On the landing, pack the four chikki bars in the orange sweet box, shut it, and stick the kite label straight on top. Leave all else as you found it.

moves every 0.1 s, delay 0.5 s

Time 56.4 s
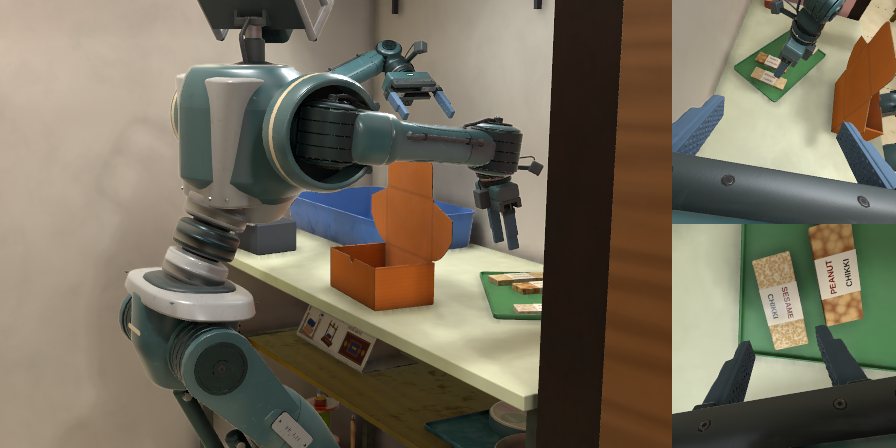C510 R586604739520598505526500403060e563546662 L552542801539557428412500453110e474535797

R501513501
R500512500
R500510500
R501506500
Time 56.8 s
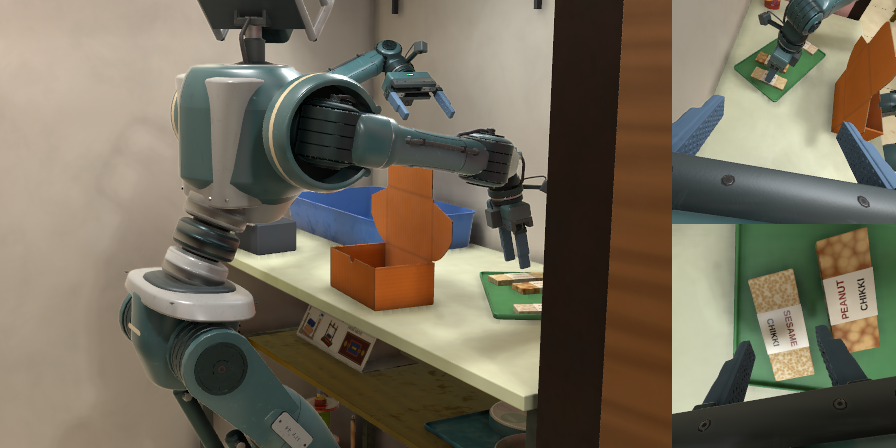C510 R592614740520598505526500404060e560551666 L552542801539557428412499453110e474535797

hold
hold
R499499500500500500492
hold
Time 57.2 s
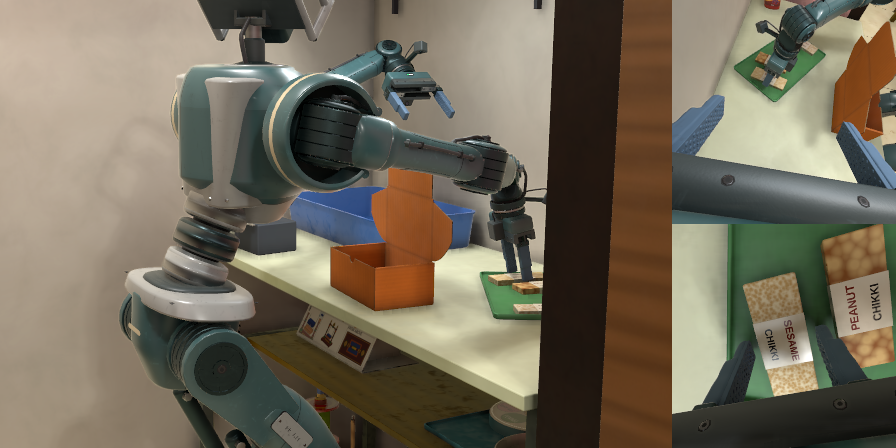C510 R592620741520598505526500404060e559553667 L552542801539557428412499453110e474535797

R500500500500500500492
R501500500500500500492
R500500500500500500492
hold
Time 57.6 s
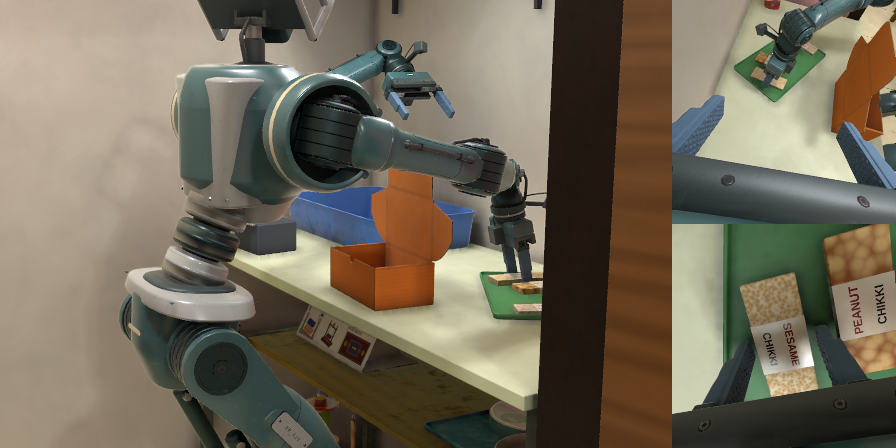C510 R592621741520598505526500404060e558554667 L552542801539557428412499453110e474535797

R500500500500500500492
hold
R500500500500500501492
Re500497500
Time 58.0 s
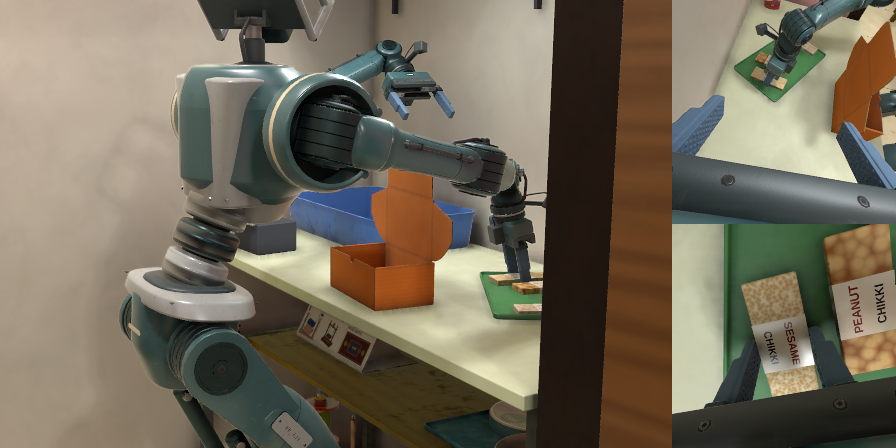C510 R592620741520598505526500404046e558554667 L552542801539557428412499453110e474535797

hold
R500501500500500500500
R500499500
R500488500
R499475499500499500500
